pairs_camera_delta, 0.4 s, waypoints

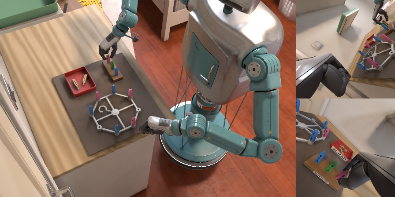R -196 -203 1549, -10 58 81, -88 33 -35, 9, tips 15 30 124, 15 63 126, 6 43 74. L -13 136 1256, -54 50 68, 82 48 30, 0, tips 21 -44 80, 17 -48 124, 6 -44 74. Base. Camera 1245, 6 -56 -82

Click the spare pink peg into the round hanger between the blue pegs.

R: position x=+0 y=+3 z=+5 rotation rx=-0.5 ry=-0.3 rz=-0.4 grip=-9 thumb thumb_x=+0 thumb_y=+6 thumb_z=+0 index index_x=+1 index_y=-9 index_z=+0 middle middle_x=+0 middle_y=+0 middle_z=-1 | L: position x=+1 y=-1 z=+0 thumb thumb_x=+0 thumb_y=+0 thumb_z=+0 index index_x=+0 index_y=+0 index_z=+0 middle middle_x=+0 middle_y=+0 middle_z=+1
